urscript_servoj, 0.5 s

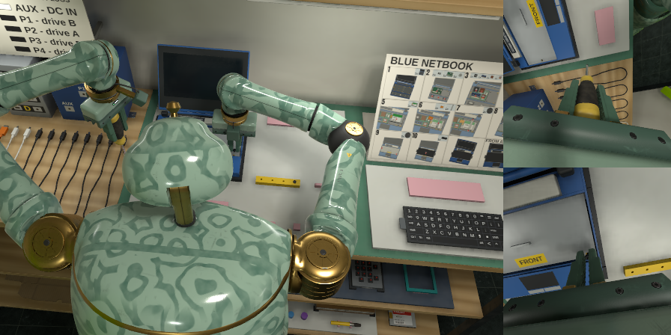R joints 105 18 -86 92 128 -115 112, 525 -42 899, 1 1 -100, 0 -100 -1, 7. L joints 134 53 -89 119 163 -128 0, 417 222 1052, 1 0 -100, -90 43 -1, 29. Torso joints 205. Base. Camera -246 -124 1842, 60 3 -80, 8 -100 3
servoj([1.8271, 0.3155, -1.4929, 1.6080, 2.2389, -2.0137, 1.9632]) # right
rq_move(238) # right
servoj([2.3391, 0.9278, -1.5488, 2.0843, 2.8466, -2.2300, -0.0034]) # left
rq_move(188) # left
set_torso([0.205])
set_base([0.000, 0.000, 0.0000])

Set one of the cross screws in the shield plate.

servoj([1.7973, 0.3183, -1.4776, 1.6262, 2.2190, -2.0250, 1.9822]) # right
rq_move(255) # right
rq_move(254) # left
set_base([0.000, 0.000, -0.0002])
